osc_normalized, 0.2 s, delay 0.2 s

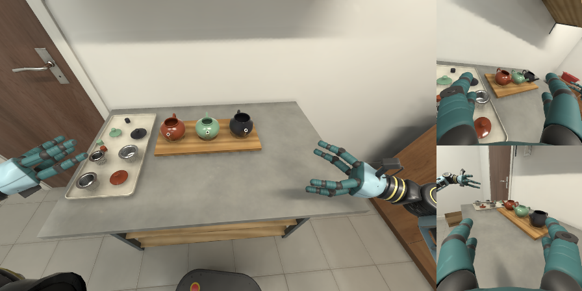R 406 -234 166, 39 92 -8, 92 -38 8, 112, tips 19 -66 131, 19 66 131, -19 66 131, -19 -66 131. L 367 405 218, 88 -47 -7, -41 -82 39, 112, tips 19 66 131, 19 -66 131, -19 -66 131, -19 66 131. Base. Camera 130 7 530, 67 6 -74, 9 -100 0

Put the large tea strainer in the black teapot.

[0.000, -0.004, -0.001, 0.000, 0.000, 0.000, -1.00, 0.000, 0.000, 0.000, 0.000, 0.000, 0.000, 0.000, 0.000, 0.000, 0.000, 0.000, 0.000, 0.068, -0.014, -0.034, 0.051, 0.048, 0.028, -0.88, 0.000, -0.050, 0.000, 0.000, 0.056, 0.000, 0.000, 0.056, 0.000, 0.000, -0.056, 0.000, 0.000, 0.000, 0.000]
